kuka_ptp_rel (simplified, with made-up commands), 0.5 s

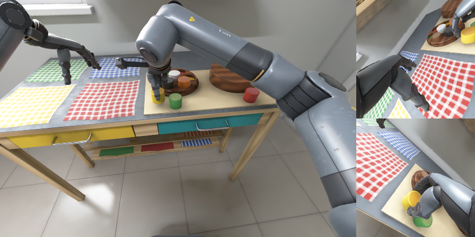R joints 85 33 -53 87 -123 90 -123, 570 74 848, 0 -1 -100, 99 12 -1, 42, tips 17 17 124, 26 76 125, 6 76 124, -13 42 58. L joints 44 69 -9 103 80 -88 8, 601 331 906, 0 0 -100, -91 42 0, 96, tips 17 13 122, 29 -106 123, 6 -107 125, -18 -107 121. Torso joints 392. Base. Head 0 45. Camera 132 0 1149, 71 0 -71, 0 -100 0

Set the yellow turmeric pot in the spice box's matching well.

R: PTP_REL {A1 1.08, A2 1.69, A3 3.75, A4 -7.12, A5 1.31, A6 -0.51, A7 -8.87}
R: GRIP(27.5)
L: PTP_REL {A1 -0.48, A2 -0.04, A3 0.04, A4 0.21, A5 -0.15, A6 0.32, A7 -0.03}
SET_torso({t1 3.0})
